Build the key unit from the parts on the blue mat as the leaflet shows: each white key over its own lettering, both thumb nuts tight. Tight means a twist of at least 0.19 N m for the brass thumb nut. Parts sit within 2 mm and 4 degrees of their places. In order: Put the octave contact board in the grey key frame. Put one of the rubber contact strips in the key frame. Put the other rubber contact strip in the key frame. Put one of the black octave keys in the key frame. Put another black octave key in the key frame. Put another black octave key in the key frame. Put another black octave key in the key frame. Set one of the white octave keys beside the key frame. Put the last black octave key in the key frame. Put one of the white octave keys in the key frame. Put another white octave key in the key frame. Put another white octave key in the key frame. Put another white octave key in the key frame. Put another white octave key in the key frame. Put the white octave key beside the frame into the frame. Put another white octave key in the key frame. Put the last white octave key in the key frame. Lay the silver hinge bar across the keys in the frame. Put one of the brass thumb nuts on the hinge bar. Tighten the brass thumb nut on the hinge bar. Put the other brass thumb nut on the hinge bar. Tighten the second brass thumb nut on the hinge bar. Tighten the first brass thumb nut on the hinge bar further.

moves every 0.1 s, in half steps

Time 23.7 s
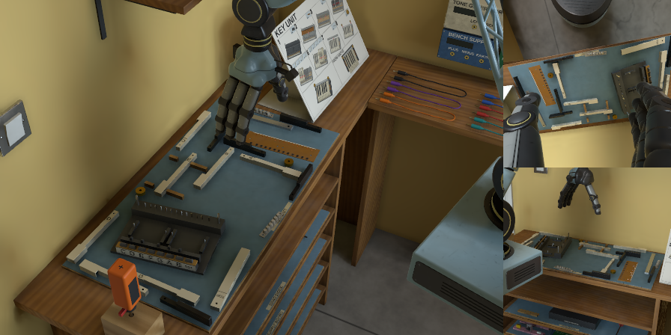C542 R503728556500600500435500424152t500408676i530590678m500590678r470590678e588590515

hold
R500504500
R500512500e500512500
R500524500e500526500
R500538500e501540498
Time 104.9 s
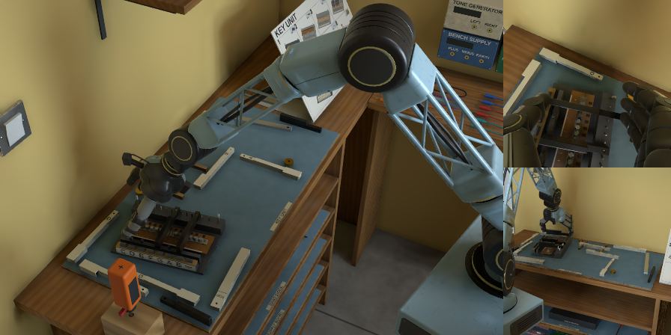C542 R432780532445582514514492599120t500426676i530567678m500569678r470572678e553647493

R498506499500502503500
hold
hold
R503500500502498501500
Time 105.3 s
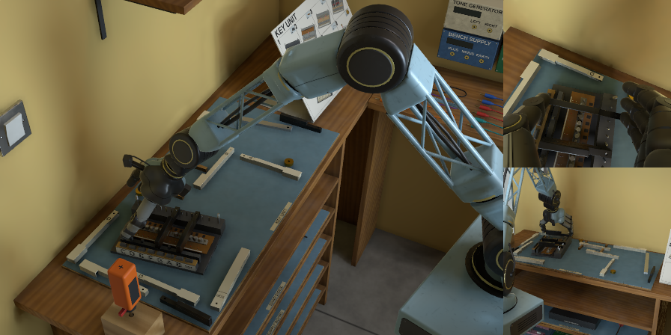C542 R431781532444582515515492599120t500426676i530567678m500569678r470572678e552647493

R503500500502496501500
R503502500
R502508501
R498516499
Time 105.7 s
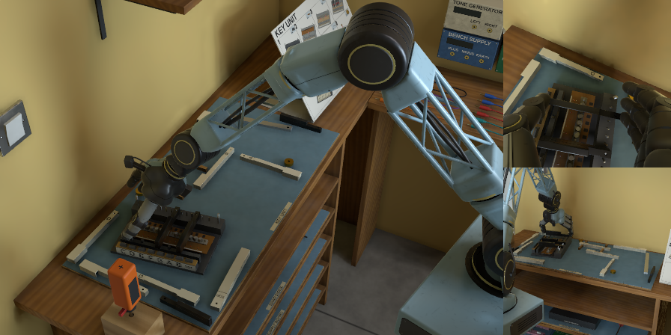C542 R432781532444581514513492599120t500426676i530567678m500569678r470572678e553647494

R500518500
R500516500
R502512501
R499508502
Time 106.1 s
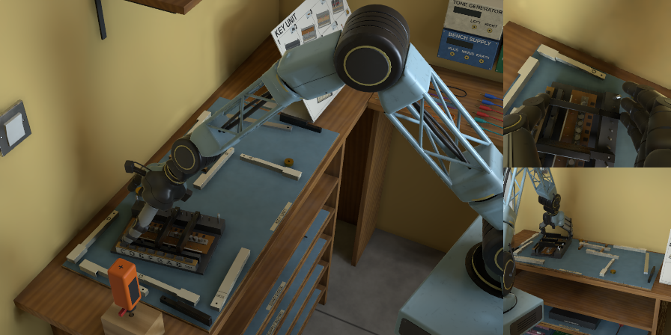C542 R432785531444581514513492599120t500425676i530567678m500569678r470572678e551649496

hold
R502500501
hold
hold
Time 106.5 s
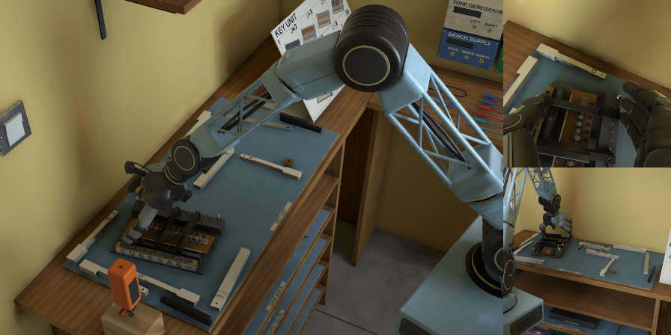C542 R432785531444581514513492599120t500425676i530567678m500569678r470571678e551649496

hold
hold
hold
hold
R500498503t500502500r500498500
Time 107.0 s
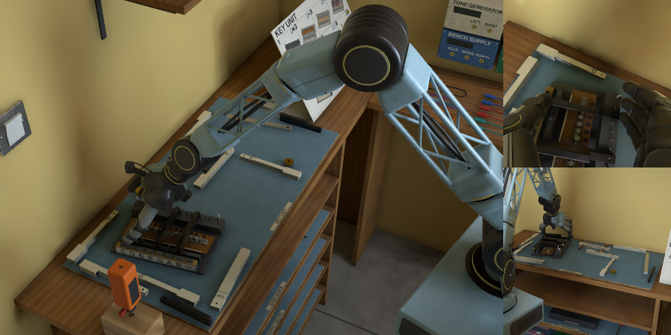C542 R432785532444581514513492599120t500425676i530567678m500569678r470570678e551649496

Rt500499500r500501500
Ri500501500m500501500
Rr500502500
Rt500500501i500502500m500502500
Rt500499500i500502500m500502500r500502500
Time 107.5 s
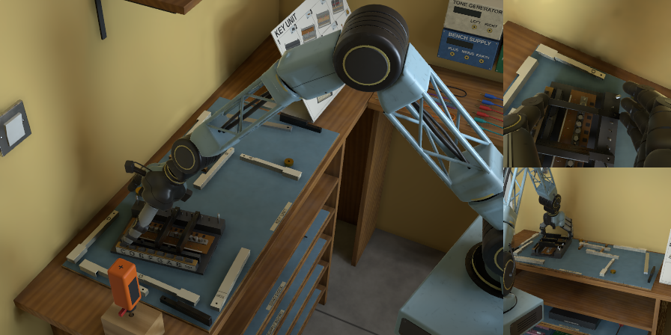C542 R432785532444581514513492599124t500423676i530568678m500570678r470572678e551649496

Rt500496500i500506500m500506500r500505500
Rt500496500i500508500m500506500
hold
Rt500501500
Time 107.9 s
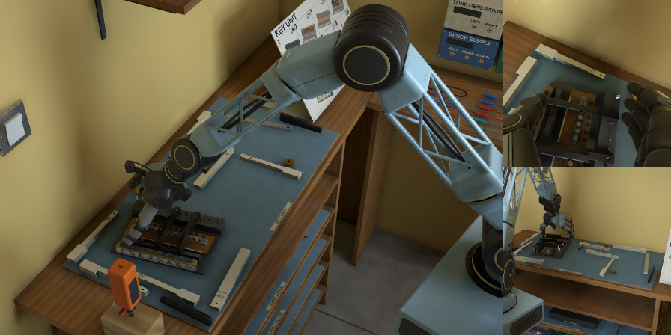C542 R432785532444581514513492599134t500419676i530575678m500576678r470576678e551649496

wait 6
R501500498
hold
hold
hold
R500490500t500499500i500502500m500502500r500502500
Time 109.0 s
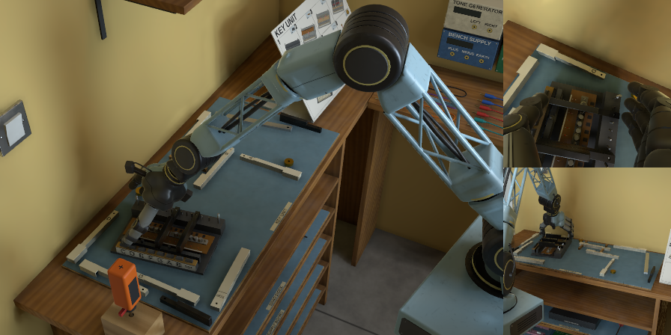C542 R432785532444581514513492599132t500421676i530576678m500576678r470576678e551649496

R500482500
R500472500r500501500
R502470501
R508474507498504499500
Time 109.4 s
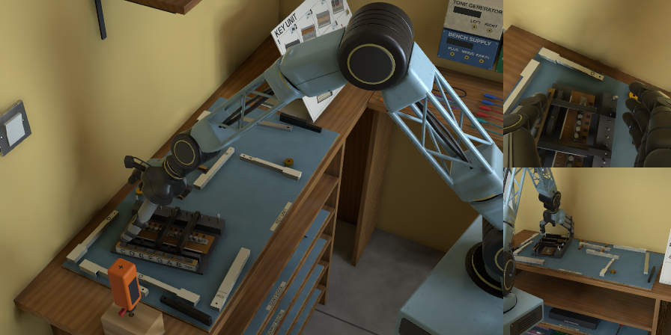C542 R432780532443581514513492599134t500420676i530578678m500578678r470578678e553647494

R517486517497508497500
R531496532494514495500
R544500546492520493500
R560498562491526492500
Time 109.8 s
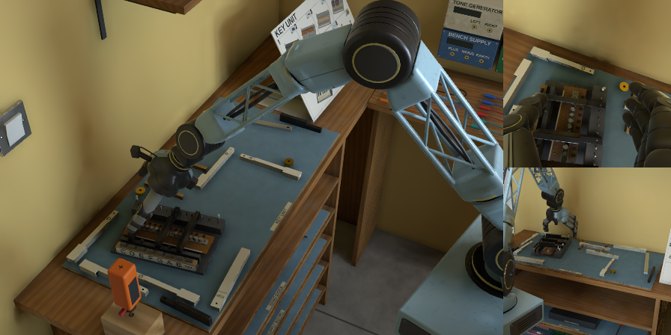C542 R437779538447583516522495597135t500420676i530578678m500578678r470578678e555645493

R573500574488532490500
R589500593488540487500
R600500605488548487500
R604500612491552486500
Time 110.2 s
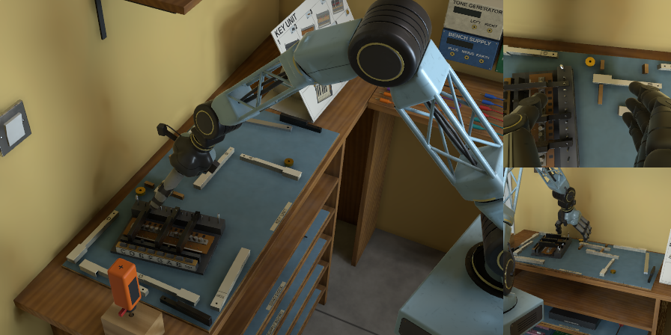C542 R454778555458588521546501589135t500420676i530578678m500578678r470578678e558643491

R607500614491554486500
R609500616493554486500
R609500616495554488500
R609502616499554489500
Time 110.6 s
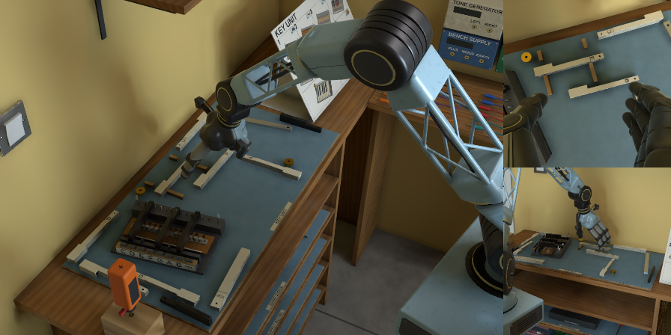C542 R477778577474592528575501566135t500420676i530578678m500578678r470578678e556644489

R607502614501556490500
R607500614502556491500
R609500616505556491500
R610502617507556492500
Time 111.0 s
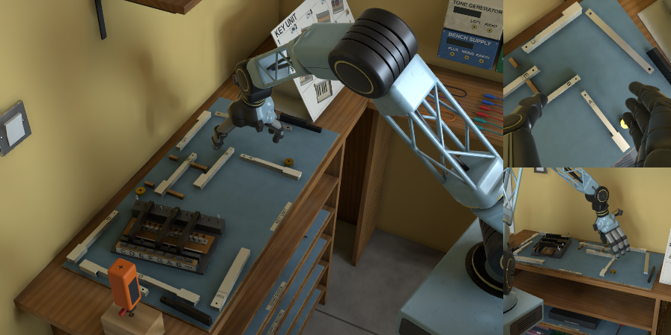C542 R499778600491593535594497533135t500420676i530578678m500578678r470578678e550649491

R607502614511554494500
R604500612512552495500
R601502606514550496500
R590504594514544496500
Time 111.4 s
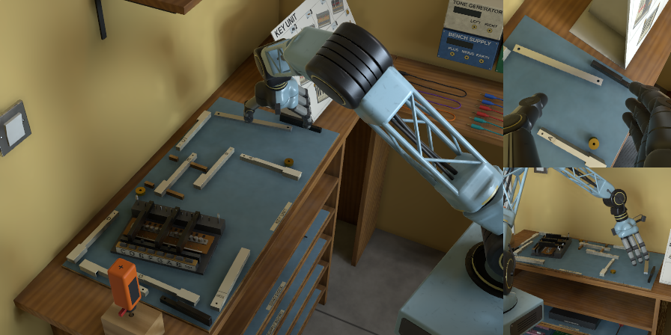C542 R520778622507591541600493497135t500420676i530578678m500578678r470578678e541659496

R577510582514538496500
R560522565513530498500
R546534551511522499500
R532534533508514499500
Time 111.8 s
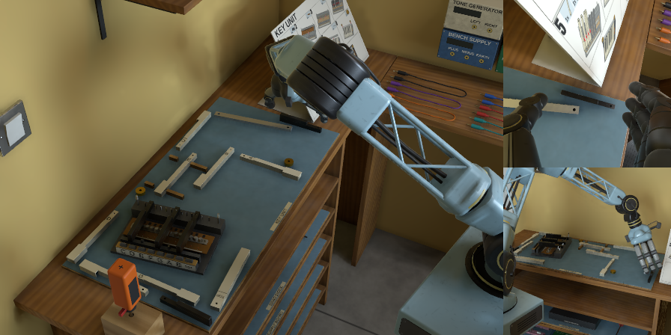C542 R533782636518587545596493475135t500420676i530578678m500578678r470578678e534669502

R518526519504508498500
R509514508503504500500
hold
R501500498500500500500
